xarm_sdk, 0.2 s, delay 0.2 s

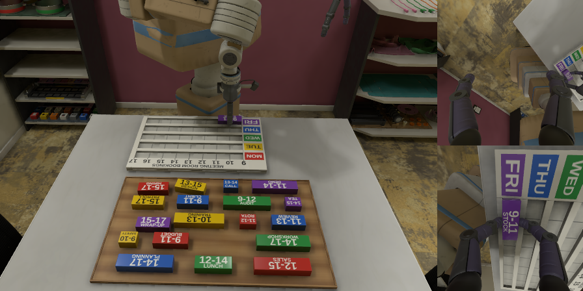R 185 -89 35, -5 7 -100, 64 -76 -8, 24, tips 0 -19 145, 0 21 146. L 338 242 291, 0 0 -100, 0 -100 0, 126, tips 0 75 146, 0 -74 147. Base. Camera 772 -804 661, -52 58 -63, 75 67 0
right.set_servo_cartesian([185.1, -88.8, 35.3, -175.1, -0.7, 40.2])
right.set_gripper_position(161)
right.move_thumb(0.0, -19.5, 145.3)
right.move_index(0.0, 21.1, 145.8)
left.set_servo_cartesian([338.4, 241.8, 291.1, 180.0, 0.2, 0.0])
left.set_gripper_position(850)
left.move_thumb(0.0, 74.6, 146.0)
left.move_index(0.0, -74.1, 146.5)
base.move(0.0, 0.0, 0.0)

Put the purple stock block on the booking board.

right.set_servo_cartesian([186.0, -88.1, 35.5, -175.1, -0.7, 40.2])
right.set_gripper_position(174)
right.move_thumb(0.0, -21.7, 145.5)
right.move_index(0.0, 23.4, 146.0)
left.set_servo_cartesian([338.8, 242.1, 291.7, 180.0, 0.1, 0.0])
base.move(0.1, 0.1, 0.0)
